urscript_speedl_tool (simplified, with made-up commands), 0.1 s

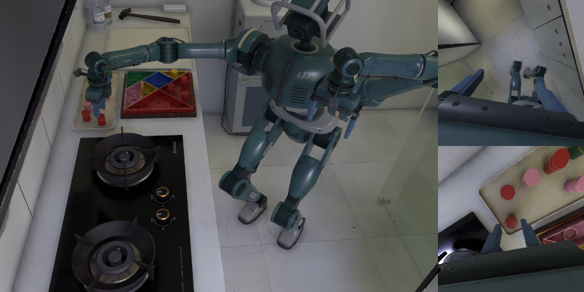R -395 950 1218, -8 100 2, 19 0 98, 41. L 363 727 911, 0 100 0, -79 0 62, 110. Base. Camera 1021, 4 67 74, 100 -6 0

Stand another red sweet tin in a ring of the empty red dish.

right: speedl(in_tool([-0.003, 0.000, 0.062, 0.00, 0.00, 0.00]), a=5)
right: rq_move(160)
left: speedl(in_tool([0.000, 0.000, 0.000, 0.00, 0.00, 0.00]), a=5)
left: rq_move(0)
set_base([0.000, 0.000, 0.00])
